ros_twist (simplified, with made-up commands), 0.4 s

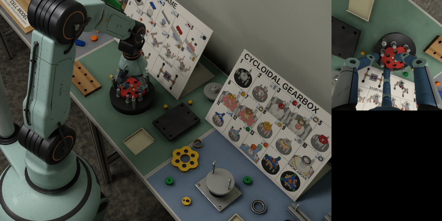R 340 105 124, 0 0 -100, 3 100 0, 42, tips 0 -29 147, 25 14 147, -25 14 147. Base. Camera -164 -708 1265, 37 46 -81, 78 -62 0

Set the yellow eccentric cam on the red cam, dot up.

twist: {linear: {x: -0.067, y: -0.258, z: -0.007}, angular: {x: 0.00, y: 0.00, z: -0.24}}
gripper: {position: 0.041}
thumb: {thumb_x: 0.000, thumb_y: 0.003, thumb_z: 0.001}
index: {index_x: 0.000, index_y: 0.000, index_z: 0.000}
middle: {middle_x: 0.000, middle_y: 0.000, middle_z: 0.000}
cmd_vel: {linear: {x: 0.000, y: 0.000}, angular: {z: 0.000}}
